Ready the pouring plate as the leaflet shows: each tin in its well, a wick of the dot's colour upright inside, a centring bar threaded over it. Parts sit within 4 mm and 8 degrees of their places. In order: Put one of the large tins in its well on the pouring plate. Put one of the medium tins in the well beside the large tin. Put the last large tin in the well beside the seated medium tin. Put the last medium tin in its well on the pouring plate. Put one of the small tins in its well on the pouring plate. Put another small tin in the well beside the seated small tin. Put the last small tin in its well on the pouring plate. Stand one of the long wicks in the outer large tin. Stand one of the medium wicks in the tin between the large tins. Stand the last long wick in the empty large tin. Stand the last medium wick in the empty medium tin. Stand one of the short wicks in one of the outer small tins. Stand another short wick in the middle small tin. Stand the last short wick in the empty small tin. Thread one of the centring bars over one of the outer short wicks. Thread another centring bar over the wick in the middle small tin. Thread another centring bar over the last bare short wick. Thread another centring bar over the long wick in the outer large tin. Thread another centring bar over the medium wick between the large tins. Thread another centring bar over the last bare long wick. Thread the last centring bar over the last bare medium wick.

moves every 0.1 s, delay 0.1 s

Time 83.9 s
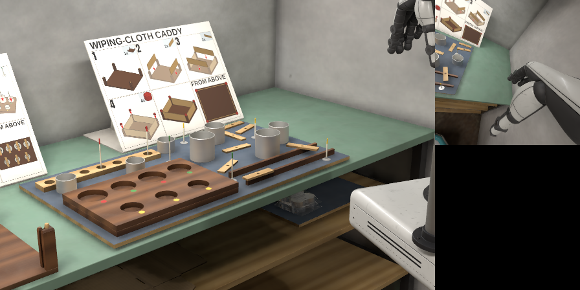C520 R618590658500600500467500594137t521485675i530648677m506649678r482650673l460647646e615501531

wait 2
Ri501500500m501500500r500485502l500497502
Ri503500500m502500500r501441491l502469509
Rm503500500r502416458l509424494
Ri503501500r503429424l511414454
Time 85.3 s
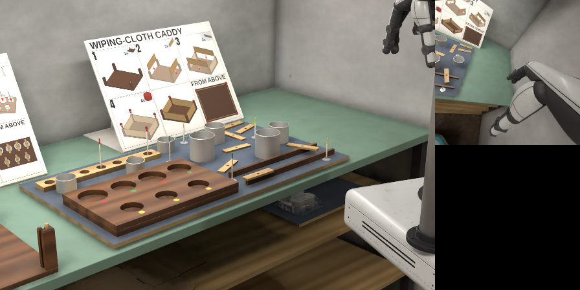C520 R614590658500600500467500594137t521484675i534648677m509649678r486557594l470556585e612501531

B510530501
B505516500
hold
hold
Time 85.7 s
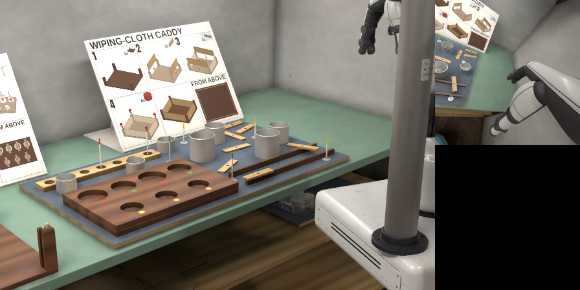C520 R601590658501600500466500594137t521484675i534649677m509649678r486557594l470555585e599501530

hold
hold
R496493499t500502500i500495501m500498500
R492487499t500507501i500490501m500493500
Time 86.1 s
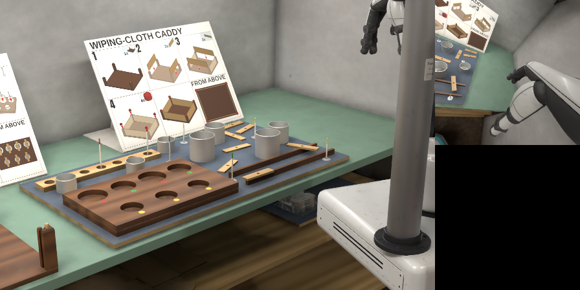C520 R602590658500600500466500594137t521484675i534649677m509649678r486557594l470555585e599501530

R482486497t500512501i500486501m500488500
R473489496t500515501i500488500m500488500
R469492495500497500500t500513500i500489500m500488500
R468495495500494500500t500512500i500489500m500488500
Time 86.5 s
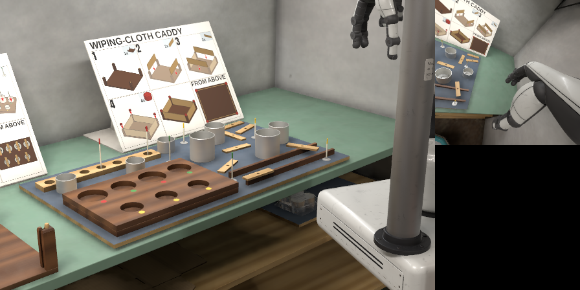C520 R593585657500600500466500594114t522499677i534632678m509636678r486557594l470555585e600501527

R468498495500494500500t500513500i500489500m500488500
R469499496500495501500t500514500i500489500m500488500
R468499496500495501500t500512500i500489500m500488500
R467499495500496501500t500508500i500495500m500489500
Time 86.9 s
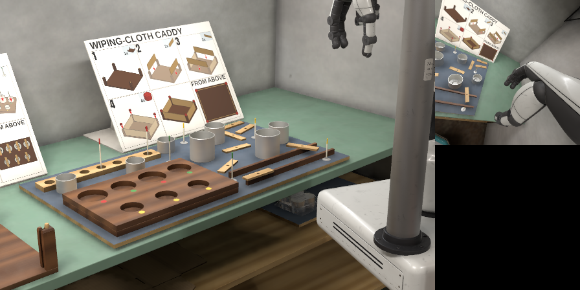C520 R579584655501600500458500591083t521515677i534618678m509621678r486557594l470555585e602501525

R468499495500496501500t500502500i500495500m500495500
R468499495500496501500t500502500m500497500
R468499496500496501500t500504500i500496500m500498500r500500499l500500499
R468499496500497501500t500501500i500499500r500501500l500500501
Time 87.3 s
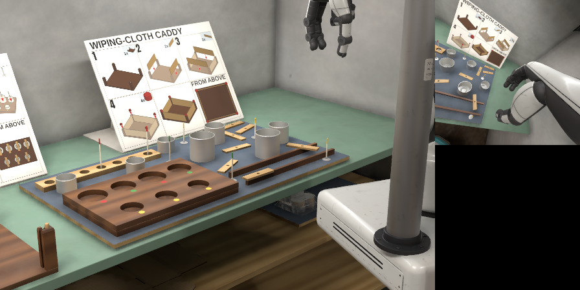C520 R565584653501600500453501588071t521520677i534612678m509613678r486557594l470555585e604501526

R469499496500497501500m500499500l500500501
R468500495500496501500r500500501
R468500495500496501500
R469499495500496502500l500500499
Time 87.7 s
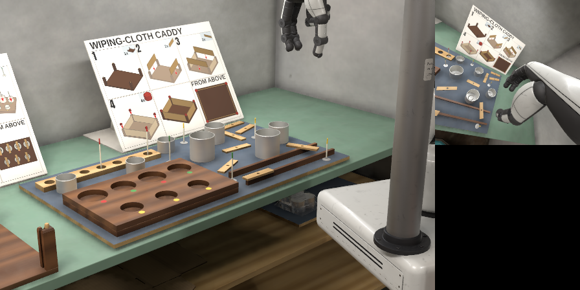C520 R551584651502600500448501586069t521521677i534611678m509611678r486557594l470555585e605501530

R469500495500495502500
R469502495500494501500
R469504496500495501500l501500500
R470506496
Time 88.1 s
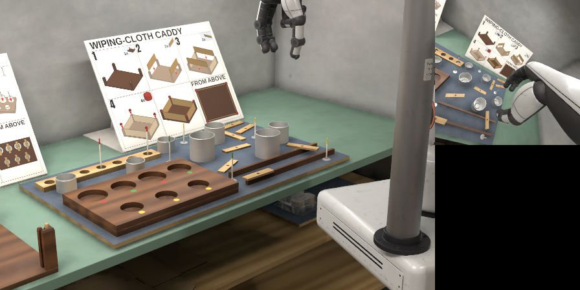C520 R537584650501600500442501581069t521521677i534611678m509611678r486557594l469555584e605500534

R477509496500499501500
R485511497
R493509499
R498506499
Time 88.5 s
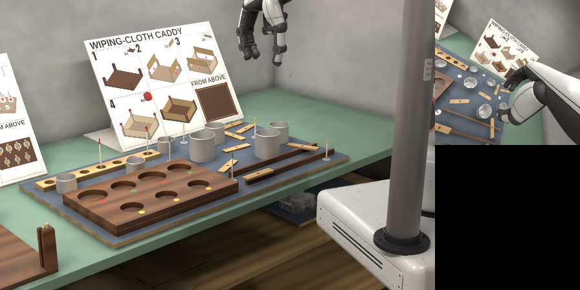C520 R528589648501600500441501581069t521521677i534611678m509611678r486557594l470556585e603500539

hold
hold
hold
R501500500
hold
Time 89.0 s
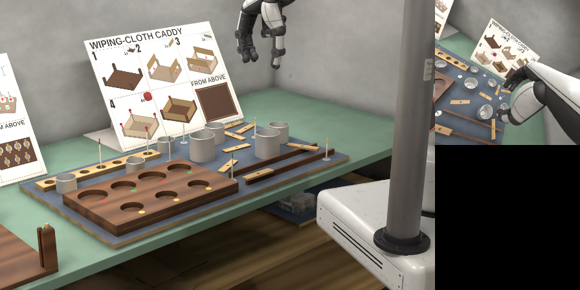C520 R527590648500600500441500581069t521521677i534611678m509611678r486557594l470556585e603500539

R501503500e500503499
R501509500e500509499
R501515499e500516499
R501520500e500520500
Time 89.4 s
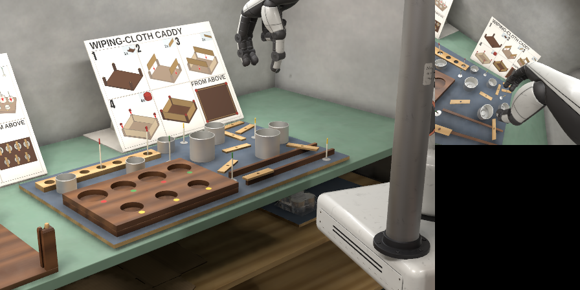C520 R527593648500600500441500581069t521521677i534611678m509611678r486557594l470556585e603502539

R501525500e500521500
R501526500e500522501
R501523500e500522500
R501519500e501521499
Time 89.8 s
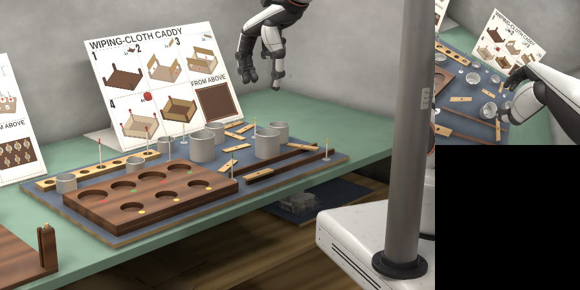C520 R527604649500600500441501581069t521521677i534611678m509611678r486557594l470556585e602511540

R501519499e501521499
R500520499e500521499
R500522499e500521500
R501521500e500521500
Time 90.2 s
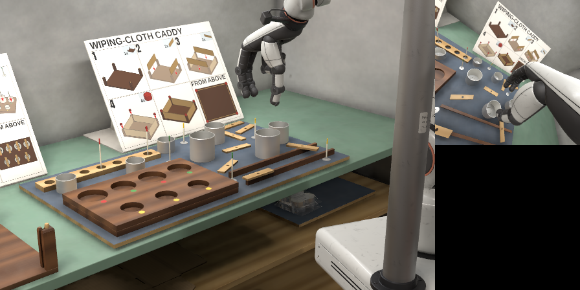C520 R527613648500600500441500581069t521521677i534611678m509611678r486557594l470556585e603520539

R501520500e500521499
R501519500e500521499
R501519500e500521499
R501520500e500521499
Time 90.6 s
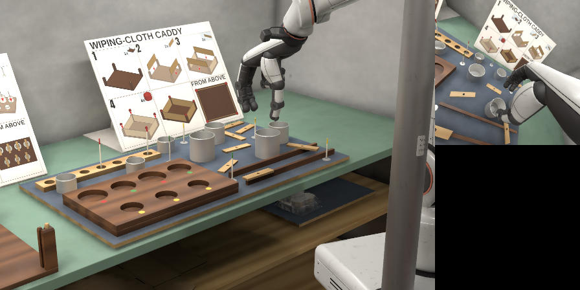C520 R527622648500600500441500581069t521521677i534611678m509611678r486557594l470556585e602529540

R501516500e501521499
R501510499e501517498
hold
R500500500
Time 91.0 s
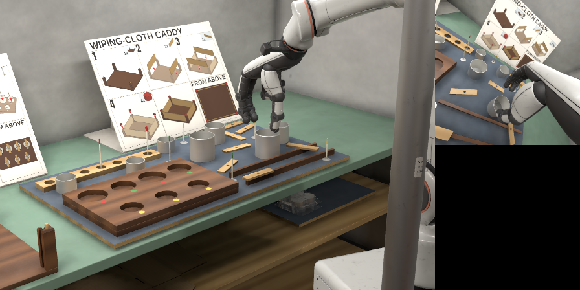C520 R527628648500600500441500581069t521521677i534611678m509611678r486557594l470556585e603538539

hold
hold
hold
R505502498
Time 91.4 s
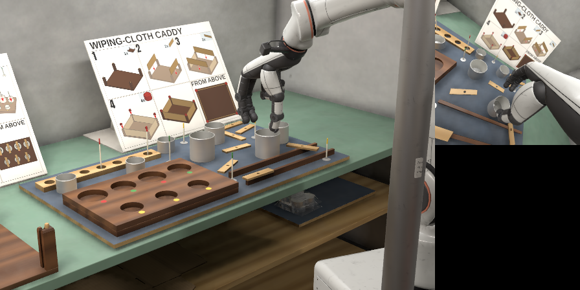C520 R527628648500600500441500581069t521521677i534611678m509611678r486557594l470556585e603538539

R509504497
R509507497501500501500
R507510497
R505514498
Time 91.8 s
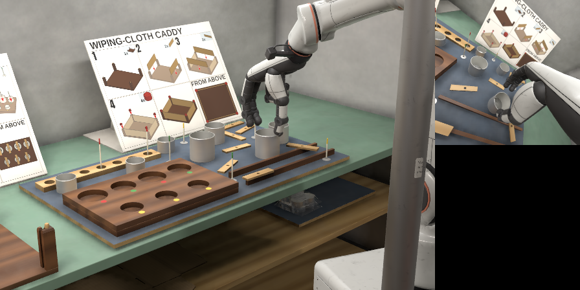C520 R530630647500600500441499581069t521521677i534611678m509611678r486557594l470556585e604538538

R502516499t500503500i500497500m500497500
R501513500t500505500i500494500m500495500
R500507500m500495500
R501503500t500504500i500494500m500495500
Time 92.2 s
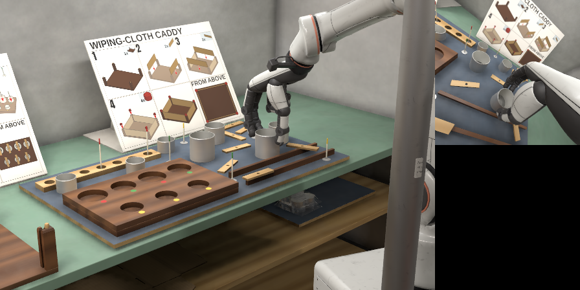C520 R531636647500600500441500581062t522524677i534607678m509608678r486557594l470556585e603538538

Rt500504500i500494500m500495500
Rt500504500i500494500m500495500
Rt500499500i500499500m500495500
Rt500502500i500498500m500499500
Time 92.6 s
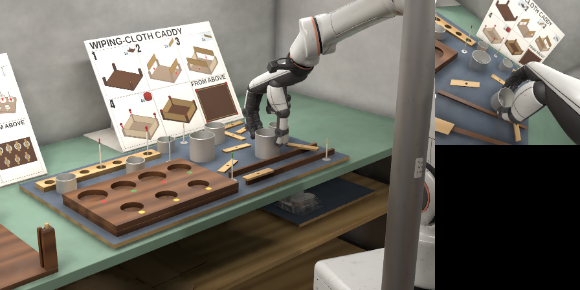C520 R531637647500600501441499581055t522527677i534602679m508603678r486557594l470556585e603538539

R500499500t500506499i499497499m500499499r500500498l500500499
R500496500t500511499i499495499m500498499r500500496l500500496
R500492499t501512498i499494498m500496498r500500496l501501496
R497484496i500493499m500495499r500500496l501501496
R490479492r500500496l501501496
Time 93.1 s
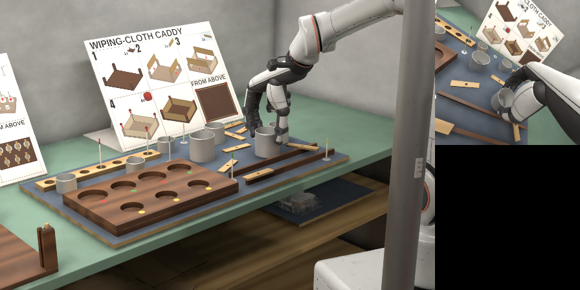C520 R531635647500600501441499581053t521528677i534601678m508602678r486557591l470556581e603538538

R478482482r500500496
R466490473500499500500r500501496l500501497
R460495468500498500500r500501496l500501497
R458496467
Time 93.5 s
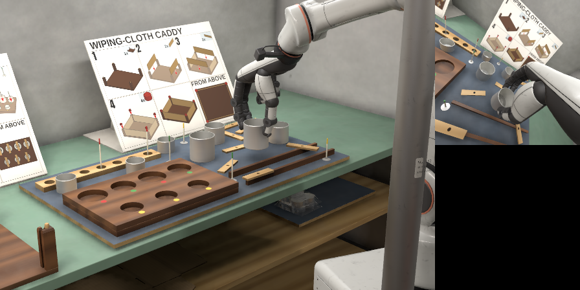C520 R521628640500600501441499580052t521528676i534601678m508602678r486557586l470557577e605538536

R458496467499499500500r499501496l500501497
R458496467499498501500
R460497468499498501500
R459497467r500502498l500501499
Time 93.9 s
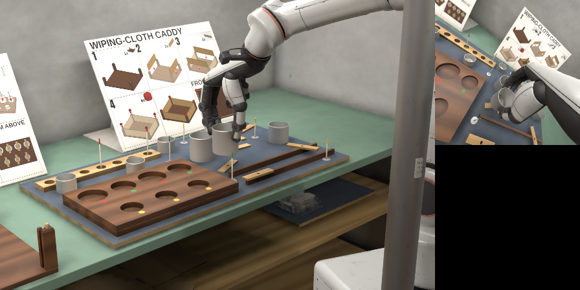C520 R503627626500600501439499579052t521528676i534601678m508602678r486558581l469559574e605538539

R459496467499499501500
R459496467499498501500
R460497468r499502499
R459497468
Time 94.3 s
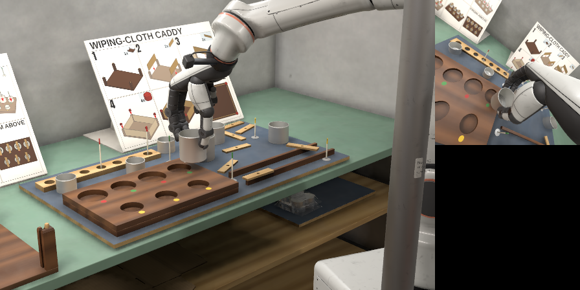C520 R484625612500600501438500578052t521528676i534601678m508602678r486560580l469560573e599538543

R459496468499498501500
R460496468
R460496468
R459496467500498501500
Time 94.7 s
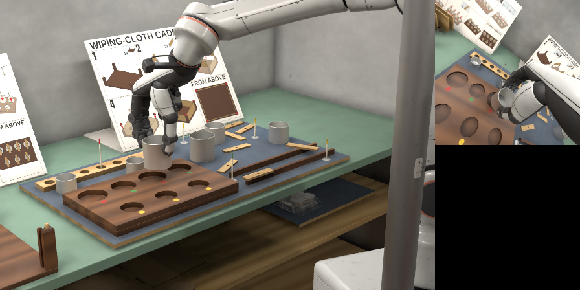C520 R466624598500600500436500577052t521528676i534601678m508602678r485561579l469560573e588539545

R459497467
R459497468
R462499471499499501500
R467503474499498501500
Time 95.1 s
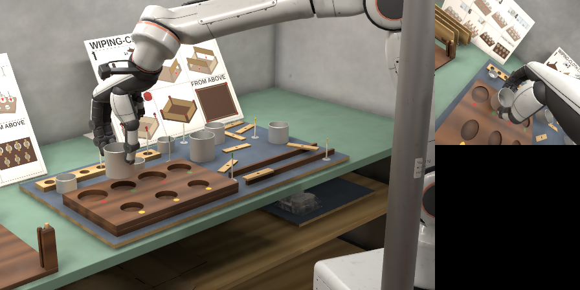C520 R447623584500600501435500576052t521528676i534601678m508602678r485561579l469560573e574542546

R478509482
R490512491
R498510498
R501506500
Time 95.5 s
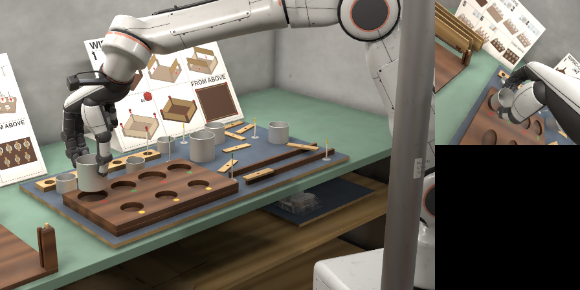C520 R437627575501600500434500575052t521528676i534601678m508602678r485561579l469560573e564546545

Rt502511499i498493499
hold
hold
hold
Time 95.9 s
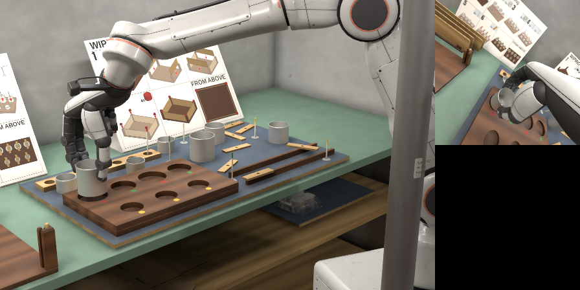C520 R437628575500600500434500575053t522528677i534601678m508601678r485561579l469560573e564546545

hold
R502498501
hold
hold
hold
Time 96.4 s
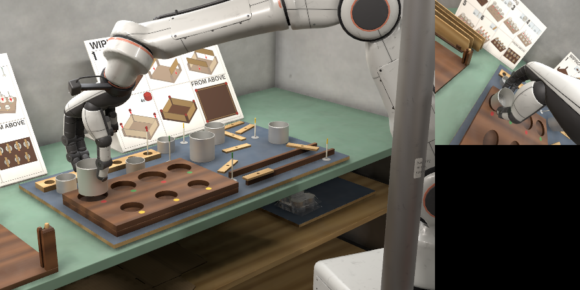C520 R437628576500600500434500575053t522528677i534601679m508601678r485561579l469560573e565546545

R501500500
R501501501
R500503501
R500504501
R501506500
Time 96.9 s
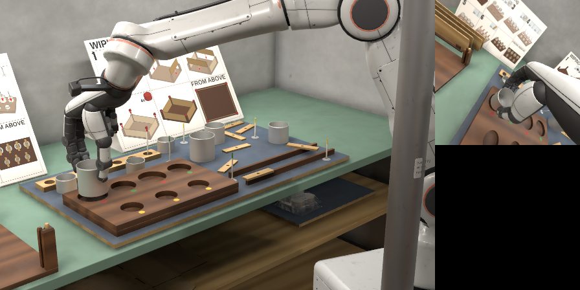C520 R437629576500600500434500575053t522528677i534601679m508601678r485561579l469560573e564546545

R501508500
R501508500
R501505500
hold
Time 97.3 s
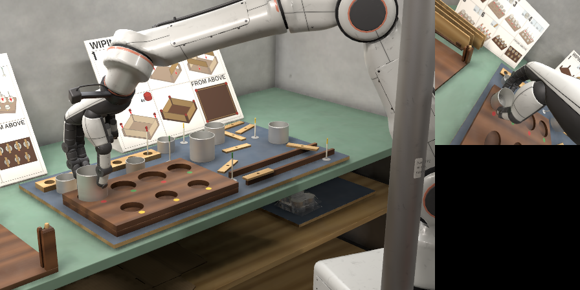C520 R437632576500600500434500575053t522528677i534601679m508601678r485561579l469560573e564546545

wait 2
R501500500t500506499i500497499m500498499
Rt501500500i500499500m500499500
R501500500t500499500i500501500m500501500
Rt500498500i500502500m500502500
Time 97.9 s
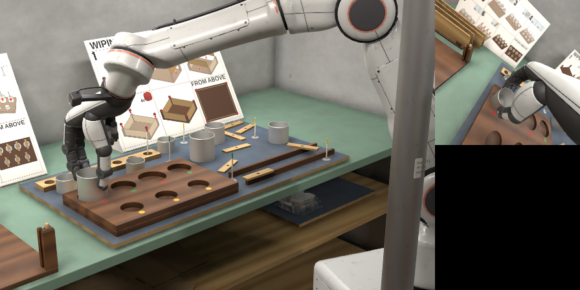C520 R437633576500600500434500575054t522527677i534601678m508602678r485561579l469560573e564546545

Rt500498500i500503500m500503500
Rt500497500i500503500m500503500
Rt500496500i500507500m500505500r500498505l501497503
R501498500t499499500i500505500l500498504
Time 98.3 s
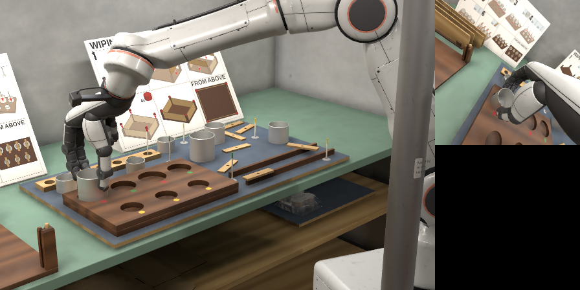C520 R437633576500600500434500575059t522524677i534604679m508605678r485561579l469560573e564546545

R501492500r500498510l501497508
R501482500t499503500i500499500m501500500r500499507l501499505
R502468501r500500505
R505461506m500499500r500500503l501500502
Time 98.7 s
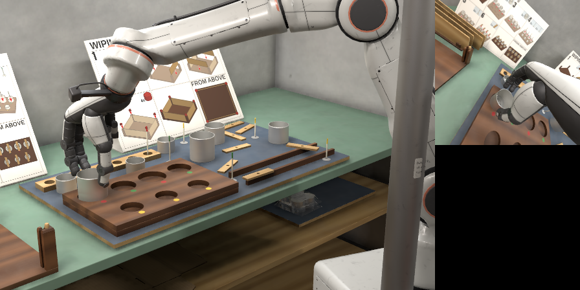C520 R437630576499600500434500575064t521523677i534609679m509608678r485558589l469556580e564546545

R514469520r500500503l501500502
R523483535l500500502
R528496543r500499502l500500502
R529501545
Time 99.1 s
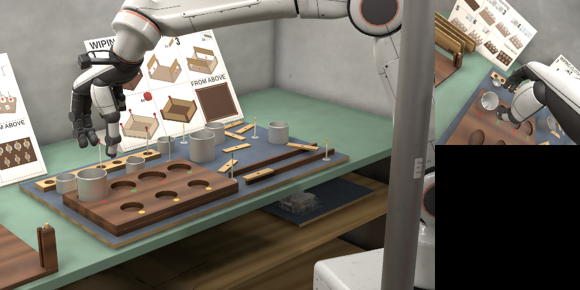C520 R442618584500600500434500575062t521525677i534608679m509608678r486558592l469556582e570544546

R529504544l501499502
R529503544
R529503545
R529503544
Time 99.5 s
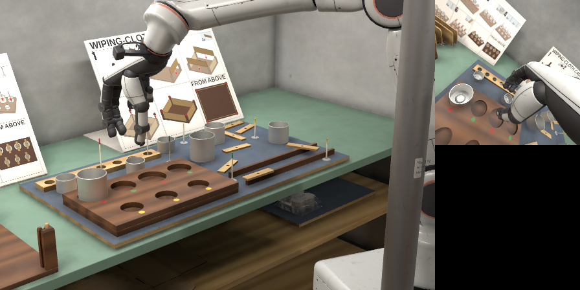C520 R455619604500600500434500575062t521525677i534608679m509608678r486557594l470555585e578541549

R529504545
R529503545
R529503544
R529503544
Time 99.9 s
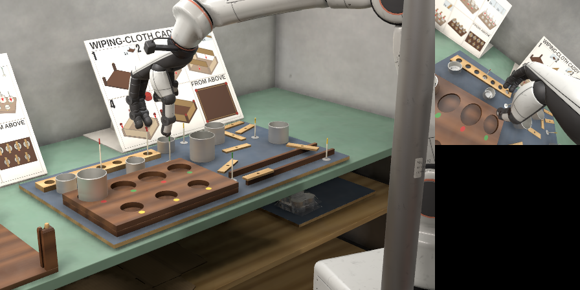C520 R467621623499600499434500575062t521525677i534608679m509608678r486557594l470555585e582541552

R529503544
R530504545
R530503545
R529503544
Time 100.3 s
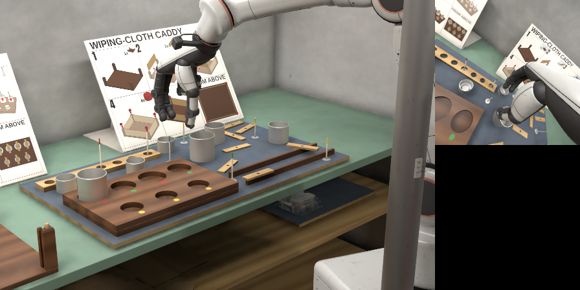C520 R479623643500600499434500575062t521525677i534608679m509608678r486557594l470555585e584541556

R529503545
R529504544
R527506541
R524509535
